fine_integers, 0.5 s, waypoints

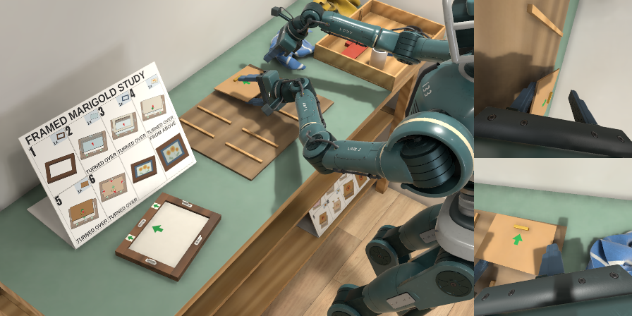R 689 -278 871, 54 20 -82, 34 -94 0, 0. L 667 -108 858, 91 -8 -41, 40 -4 91, 64. Base. Camera -117 1327 2073, 36 -64 -67, -85 -52 4
68866,-27819,87127,-28557,-5076,-9044,0,66703,-10814,85830,15670,14273,9352,6402,0,0,0

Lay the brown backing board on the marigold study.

68680,-28127,87675,-28498,-5115,-8986,0,66334,-10717,86555,15702,14363,9235,279,-44,37,-1
